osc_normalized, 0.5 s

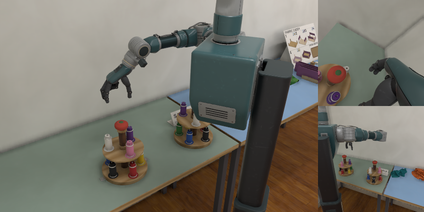R 491 -111 317, 0 0 -100, 71 71 0, 80, tips 15 -1 125, 24 94 126, 7 94 126, -10 41 66, -22 39 60. Base. Camera -110 793 885, 36 -79 -50, -91 -41 -1

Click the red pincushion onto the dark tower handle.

[0.080, -0.108, 0.007, 0.000, 0.000, 0.000, -0.66, 0.000, 0.000, 0.000, 0.000, 0.000, 0.000, 0.000, 0.000, 0.000, 0.000, 0.000, 0.000, 0.000, 0.000, 0.000, 0.000, 0.000, 0.000]
